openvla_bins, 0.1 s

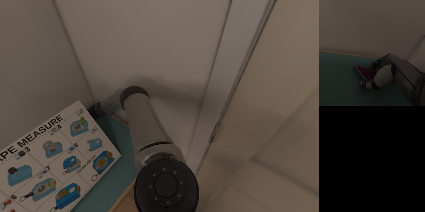R -412 92 801, -54 80 27, -58 -59 57, 28, tips 13 11 104, 13 67 105, 5 37 62, -8 34 55. Base. Head -79 46. Camera 654, 0 -70 -72

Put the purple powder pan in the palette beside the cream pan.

128 128 128 128 128 128 44 128 126 128 128 130 128 128 128 128 128 128 128 128 128 128 128 128
